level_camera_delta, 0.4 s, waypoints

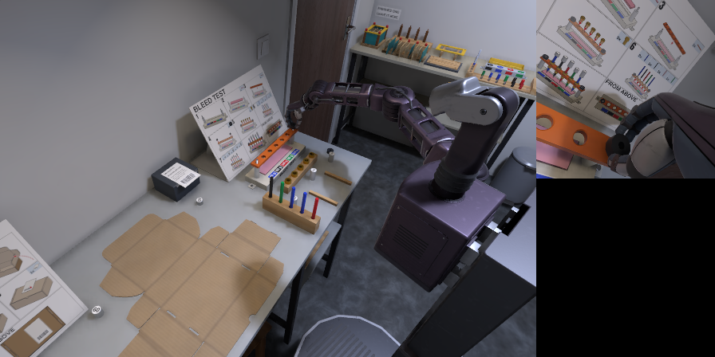R 119 722 1084, 0 100 0, -67 0 75, 21, tips 12 21 104, 20 54 105, 5 55 105, -8 36 47, -18 35 43. Base. Camera 843, 2 69 73, 100 -3 0

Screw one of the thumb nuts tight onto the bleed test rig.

R500506500500511500485t501513497i499494498m500493497r500499500l500499501 B500500500
